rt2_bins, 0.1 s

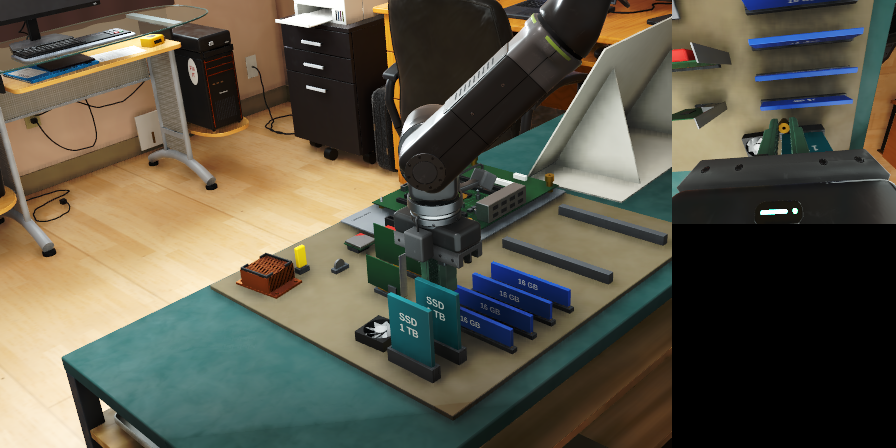R 461 217 62, 0 0 -100, -100 1 0, 15. Base. Camera -230 970 670, 69 -58 -43, -68 -73 -10

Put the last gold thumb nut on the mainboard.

0 131 126 141 128 128 129 255 128 128 128
